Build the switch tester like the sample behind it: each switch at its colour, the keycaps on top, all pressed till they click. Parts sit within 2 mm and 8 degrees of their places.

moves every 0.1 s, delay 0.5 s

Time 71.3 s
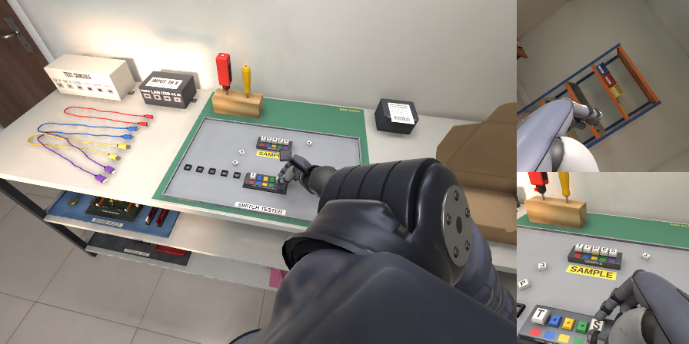C551 R517645366448584517529499596004t516532625i516558626m507544568r490541560l478540555e589609274 L350520253439487578578503562096t515512623i521394624m504394625r487393622l472396602e398601200 E448550

R501518498503494497500m500501498
R502518498
R501517498498499498500
hold
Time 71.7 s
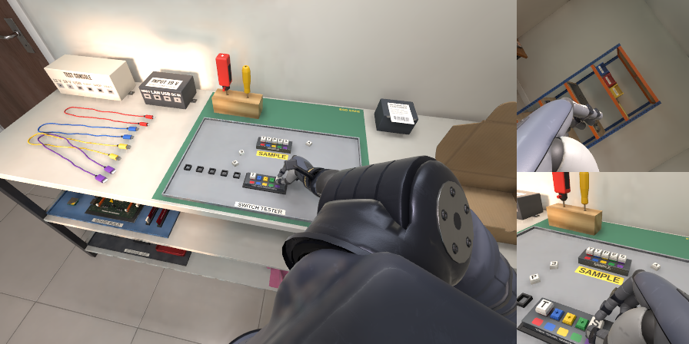C551 R517646366447583517515490598001t520535624i516558625m507544566r490542558l478541553e594604274 L350520253439487578578503562096t515512623i521394624m504394625r487393622l472396602e398601201 E448550

hold
R500509501t497524490i504472488
R498503502t499508497i501490497
R498502502t500499500i500501500
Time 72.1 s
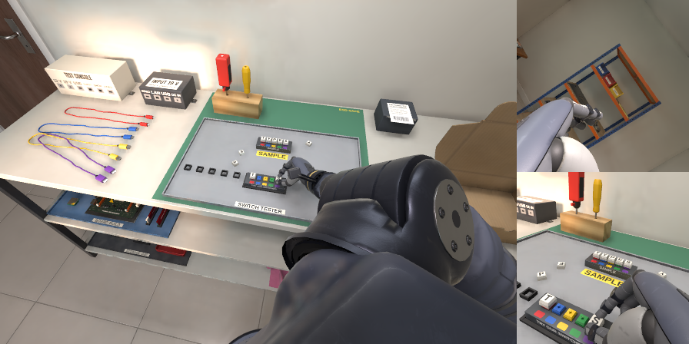C551 R517647366447583518507483598000t523537623i516560626m507545564r490543557l478542551e595602275 L350520253439487578578503562096t515512623i521394624m504394625r487393622l472396602e398601201 E448550

R498500502t500498500i499503500
R499495501t501498500i500504500e504495506
R499489501t500498500i499504500
R500482501t496495500i499505500m500500502r500499502l501498502
